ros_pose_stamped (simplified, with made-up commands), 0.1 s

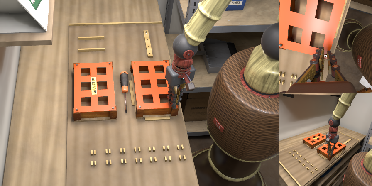R 354 -107 86, 0 0 -100, -99 11 0, 8. Base. Camera 978 623 1208, -35 -55 -75, -87 48 5
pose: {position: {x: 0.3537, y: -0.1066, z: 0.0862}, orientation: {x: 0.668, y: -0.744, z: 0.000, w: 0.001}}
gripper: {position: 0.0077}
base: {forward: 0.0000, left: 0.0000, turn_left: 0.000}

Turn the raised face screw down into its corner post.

pose: {position: {x: 0.3505, y: -0.1056, z: 0.0869}, orientation: {x: 0.457, y: -0.890, z: 0.002, w: 0.001}}
gripper: {position: 0.0000}
base: {forward: 0.0002, left: 0.0000, turn_left: 0.000}
